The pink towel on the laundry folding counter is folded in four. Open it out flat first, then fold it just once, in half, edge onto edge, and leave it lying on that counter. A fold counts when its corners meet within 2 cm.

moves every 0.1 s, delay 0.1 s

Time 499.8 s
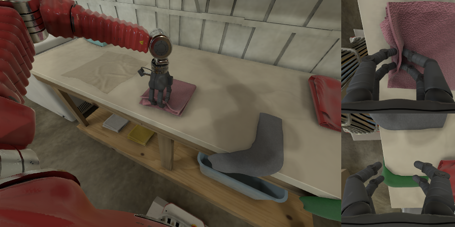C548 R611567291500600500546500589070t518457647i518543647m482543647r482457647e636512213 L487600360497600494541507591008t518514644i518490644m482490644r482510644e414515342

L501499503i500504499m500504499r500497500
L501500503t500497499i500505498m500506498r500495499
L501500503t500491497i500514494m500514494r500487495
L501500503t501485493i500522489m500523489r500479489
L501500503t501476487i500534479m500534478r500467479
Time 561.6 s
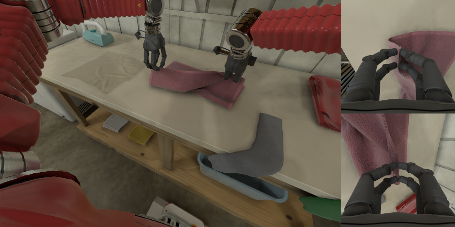C548 R564576378531585543550447568000t519492643i518507643m482508643r482493643e585509282 L481580401501600502554498584002t518510644i518492643m482492643r482509644e420515344

R491471489490500507500e495490498 L502469518504504498500
R492472490491500507500e494490499 L502469519504504498500
R493474490492500506500 L502471518504502498500
R494476491492500506500 L502472518504500498500
R494477491492500505500 L502472518504500497500
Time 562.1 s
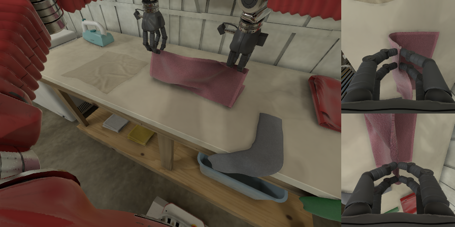C548 R559563372521593529555465575000t519492643i518507643m482508643r482493643e583504281 L482566411505600508559491580002t519510644i518492643m482492643r482509644e425511344

R495477492492500505500 L503473518503500497500t500474485
R495479493493500505500 L502477516503500498500
R496483494495500504500 L502481512
R498491497 L501489506502500499500r500463474
R499496498499500500500 Lt500474484i500536475m500537474
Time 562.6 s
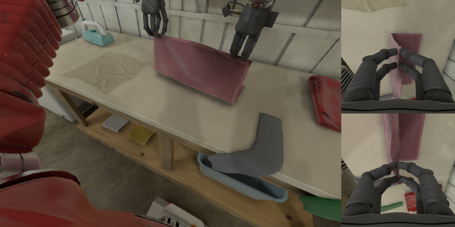C548 R556552368511598515558482579000t519492643i518507643m482508643r482493643e579503283 L483552421510599513559484579002t519510644i518492643m482492643r482509644e434508345

Rr500535475
hold
hold
hold
hold
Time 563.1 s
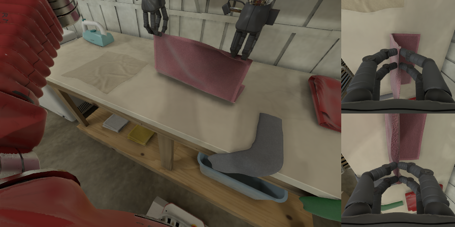C548 R556551367510598514558482580000t519492643i518507643m482508643r482494643e579503283 L483551421510598514558482579002t519510644i518492643m482492643r482509644e434507345

hold
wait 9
R500499500 L500499500
R502505503503500498500 L502505504503500498500
R505513506506500496500 L506513508506500495500
R507521509509500493500e510502496 L508521512510500493500
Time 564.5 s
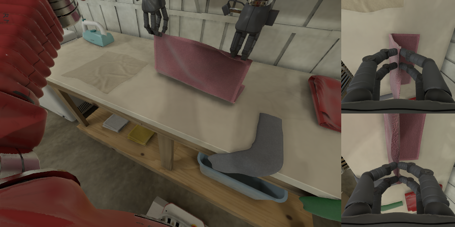C548 R556552368511598515558482579000t519492643i518507643m482508643r482494643e579503283 L484552422511598515558482579002t519510644i518492643m482492643r482509644e434508345

R509527512512500491500e510503497 L510526514512500492500
R510530513513500491500e510507499 L510530514512500491500
R509532512512500492500e508509500 L510531514512500491500
R508532511511500493500e504510503 L510532513511500492500
R507531510510500493500 L508532511510500492500
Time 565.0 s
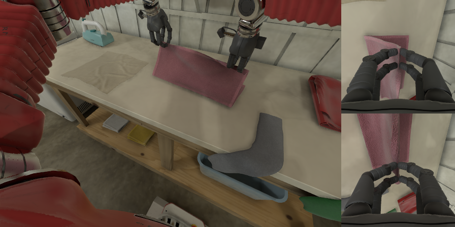C548 R562567376526590535553457573000t519492643i518507643m482508643r482494643e584506282 L490567431525590535553457573001t519510644i518493643m482493643r482510644e424516345

R506525508508500494500 L507526509509500493500
R504519505506500496500 L505519506507500495500
R503509502504500498500 L503508503r500462473e498504500
L500501500e499499500
Le499499500
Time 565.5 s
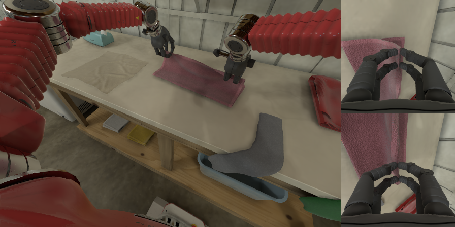C548 R565580380533582546549443566000t519492643i518507643m482508643r482494643e584511283 L494580435533582546549443566001t519510644i518493643m482493643r482510644e421524346

hold
hold
hold
hold
hold
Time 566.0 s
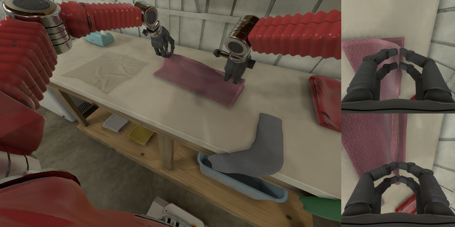C548 R565580380534582546549443566000t519492643i518507643m482508643r482494643e585511283 L494580436534582546549443566001t519510644i518493643m482493643r482510644e421524346

hold
hold
R504507505503500497500 L504507506503500498500
R509516512507500495500 L509516512507500495500
R512523517509500494500 L512523517509500494500
R513524518509500493500e491518508 L513524517509501493500
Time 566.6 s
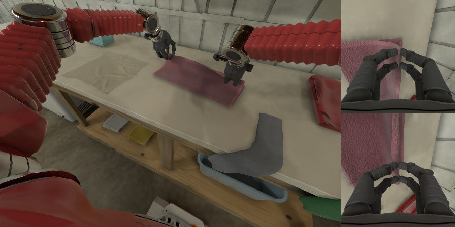C548 R568585384537577551546436562000t519492643i518507643m482508643r482494643e584514284 L496585440537577551546437562001t519510644i518493643m482493643r482510644e422526347

R511521514506500495500e491516507 L511520514506500495500
R508516510503500498500 L507516510504500498500
R507514508502500499500 L507512508502500499500
R505513506 L505512506
R502507503 L503507504
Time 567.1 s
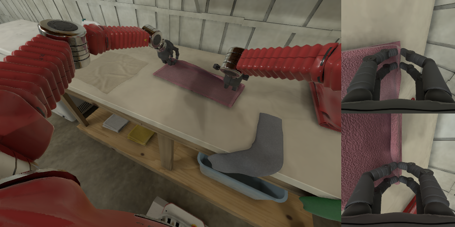C548 R573595391542571557542429557000t519492643i518507643m482508643r482494643e580522288 L501594446542571557542430557001t519510644i518493643m482493643r482510644e428535348

hold
R500498499
hold
hold
hold
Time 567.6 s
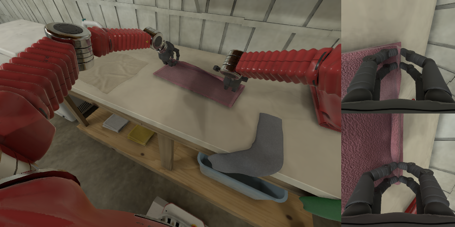C548 R574597392542571557542429557000t519492643i518507643m482508643r482494643e580525288 L502597447542571557542429557001t519510644i518493643m482493643r482510644e431537349

Rt500520489i500471481m500469480r500531480 Lt500477487i500530480m500531480r500466478
Rt500506497i500489494m500487493r500512493 Lt500492496i500512494m500513494r500485492
Rt500490503i500510503m500509502r500490502 Lt500509501i500490502m500490502r500507501
Rt500485503i500517504m500516503r500483503 Lt500513502i500483503m500483503r500514502
Rt500483503i500520504m500518503r500481503 Lt500514502i500481504m500481503r500515502
Rt500490501i500513502m500512502r500487502 Lt500509502
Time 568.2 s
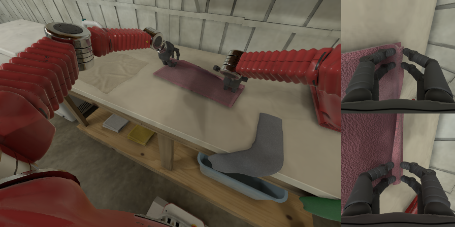C548 R574597392542571557542429557019t519481646i518516645m482517645r482484645e580524288 L502597447542571557542430557020t519519646i518483645m482483645r482517646e431537348

Rt500497501i500505501m500504501r500495501 Lt500503501i500495501m500495501r500504501
R499498499i500501500m500501500r500498500 Lr500501500
R498490498499500501500t500498500i500501500m500501500r500497500 L499491498499500501500t500501500i500498500m500498501r500501500
R497478496498500502500t500499500i500499500m500499500r500498501 L498478496498500501500t500499500i500499500m500499500r500499500
R497466489496500502500t500497500i500503500m500503500r500496501 L494466491497500502500t500503500i500496500m500497500r500503500
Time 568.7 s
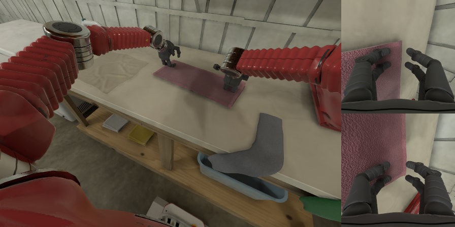C548 R573594391541571556542430558035t519475647i518525647m482525647r482475646e580524287 L502594447541572556543431558035t519525647i518475647m482475647r482525647e431536348

R496459480495500503500t500500499i500501500m500501500r500500501e512469489 L488460485495500504500t500500499i500501500m500501500r500499500e486473496
R495459470493500505500t500497500i500504500m500504500r500497500e518464483 L482460479493500505500t500503500i500497500m500497500r500503500e481471495
R496465461492500506500t500500499i500500499m500501500r500501500e523468480 L478465474492500506500t500500499i500501500m500501500r500501500
R497470456491500506500t500497500i500503500m500503500r500497499e525471477 L475470471492500506500t500503500i500497500m500497500r500504500
R497472454491501506500t500499500i500501500m500501500r500500499e524474476 L475471471492500506500t500501500i500500499m500500499r500501500
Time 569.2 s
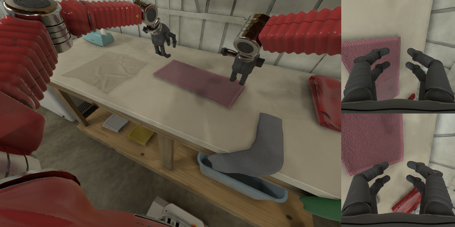C548 R571576377535580548547440565039t519473646i518527646m482528647r482472647e588508281 L494576437535581548548441565038t519527646i518473647m482473647r482527647e422523346

R497471454491501506500t500496501i500504501m500504500r500496500e523477475 L474471471491500506500t500503500i500496500m500496500r500503500
R497472455492500506500t500499500i500501500m500501500r500499500e521480476 L475472471491500506500t500501500i500499500m500499500r500500499
R497477463493500505500t500496500i500504500m500504500r500496500e516485480 L480477476493500505500t500503500i500496500m500496500r500504500
R498482472494500504500r500497500e511489485 L485482482495500504500t500504500i500496500m500496500r500504500
R499490484496500503500 L490489489496500503500
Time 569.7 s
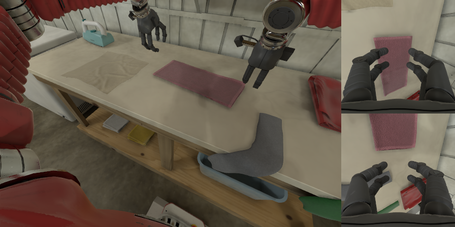C548 R569563355527589537553455572046t519469647i518531647m482531647r482469647e600496268 L481563423526589537553455572044t519530646i518470646m482470647r482530646e411514341

R500495493
hold
hold
hold
hold
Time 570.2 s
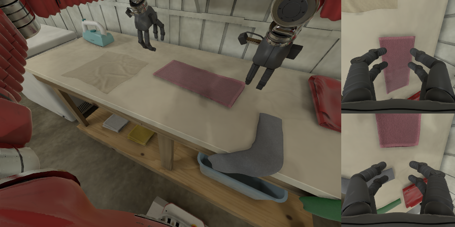C548 R569561352525591534554458573049t519467646i518533647m482533647r482468647e602495265 L479562421524591534554458573050t519533646i518467646m482467647r482533647e410513340

hold
hold
hold
hold
hold
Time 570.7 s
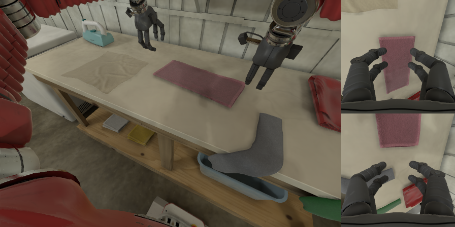C548 R569561352525591534554458573049t519467646i518533647m482533647r482468647e602495265 L479562421524591534554458573050t519533646i518467646m482467647r482533647e410513340

done
